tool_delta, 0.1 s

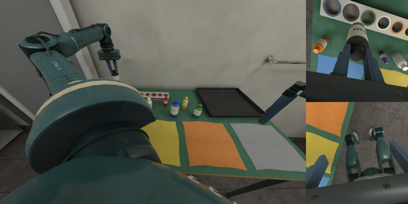R 273 171 89, 0 100 0, 50 0 -87, 110. L -248 278 618, 1 100 0, 100 -1 0, 23. Base. Head 60 41. Camera 520, 0 66 75, 100 0 0

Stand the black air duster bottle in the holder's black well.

R500500500 L520484508501501500477 B500500500 E499500
